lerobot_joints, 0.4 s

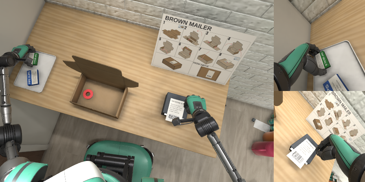R joints 49 101 -45 129 77 -51 33, 426 -339 993, 0 0 -100, 99 10 0, 0, tips 14 42 123, 22 51 126, 4 49 125, -13 50 122, -27 53 109. L joints 46 42 -9 61 42 -64 -6, 623 504 874, 1 1 -100, -99 -13 -1, 69, tips 15 -5 124, 21 -91 125, 4 -87 126, -12 -88 122, -26 -82 111. Torso joints 258. Base. Camera 244 -129 1874, 25 3 -97, 12 -99 0
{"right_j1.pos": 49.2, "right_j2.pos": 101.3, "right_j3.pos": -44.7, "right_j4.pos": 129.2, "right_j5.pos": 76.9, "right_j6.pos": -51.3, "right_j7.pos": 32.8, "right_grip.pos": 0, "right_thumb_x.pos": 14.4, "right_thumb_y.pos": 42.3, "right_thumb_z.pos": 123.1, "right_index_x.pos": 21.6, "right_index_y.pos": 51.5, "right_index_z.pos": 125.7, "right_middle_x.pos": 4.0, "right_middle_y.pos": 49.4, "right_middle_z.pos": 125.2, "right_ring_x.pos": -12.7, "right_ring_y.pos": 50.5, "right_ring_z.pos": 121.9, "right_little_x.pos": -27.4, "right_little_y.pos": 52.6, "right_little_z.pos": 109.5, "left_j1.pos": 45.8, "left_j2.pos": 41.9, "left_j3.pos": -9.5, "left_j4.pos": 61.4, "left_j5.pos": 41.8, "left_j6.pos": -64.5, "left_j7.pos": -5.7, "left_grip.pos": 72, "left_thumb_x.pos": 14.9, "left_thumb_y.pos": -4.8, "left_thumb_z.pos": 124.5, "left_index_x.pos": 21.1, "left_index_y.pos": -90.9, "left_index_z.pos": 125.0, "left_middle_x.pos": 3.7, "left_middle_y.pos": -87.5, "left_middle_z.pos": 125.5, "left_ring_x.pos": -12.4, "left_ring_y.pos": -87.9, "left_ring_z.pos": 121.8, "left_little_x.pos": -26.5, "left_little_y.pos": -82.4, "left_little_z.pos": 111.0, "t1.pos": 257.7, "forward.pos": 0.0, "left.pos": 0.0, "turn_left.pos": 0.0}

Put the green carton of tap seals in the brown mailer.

{"right_j1.pos": 49.2, "right_j2.pos": 101.3, "right_j3.pos": -44.7, "right_j4.pos": 129.2, "right_j5.pos": 76.9, "right_j6.pos": -51.3, "right_j7.pos": 32.8, "right_grip.pos": 0, "right_thumb_x.pos": 15.4, "right_thumb_y.pos": 44.3, "right_thumb_z.pos": 122.9, "right_index_x.pos": 21.5, "right_index_y.pos": 49.0, "right_index_z.pos": 124.7, "right_middle_x.pos": 3.9, "right_middle_y.pos": 49.1, "right_middle_z.pos": 124.8, "right_ring_x.pos": -12.7, "right_ring_y.pos": 51.0, "right_ring_z.pos": 121.9, "right_little_x.pos": -27.3, "right_little_y.pos": 52.6, "right_little_z.pos": 109.5, "left_j1.pos": 46.0, "left_j2.pos": 41.8, "left_j3.pos": -9.7, "left_j4.pos": 61.1, "left_j5.pos": 41.7, "left_j6.pos": -64.9, "left_j7.pos": -5.8, "left_grip.pos": 70, "left_thumb_x.pos": 14.9, "left_thumb_y.pos": -5.0, "left_thumb_z.pos": 124.4, "left_index_x.pos": 21.1, "left_index_y.pos": -84.2, "left_index_z.pos": 125.2, "left_middle_x.pos": 3.7, "left_middle_y.pos": -87.6, "left_middle_z.pos": 125.6, "left_ring_x.pos": -12.4, "left_ring_y.pos": -81.7, "left_ring_z.pos": 121.8, "left_little_x.pos": -27.5, "left_little_y.pos": -90.3, "left_little_z.pos": 109.0, "t1.pos": 257.7, "forward.pos": 0.0, "left.pos": -0.1, "turn_left.pos": 0.0}
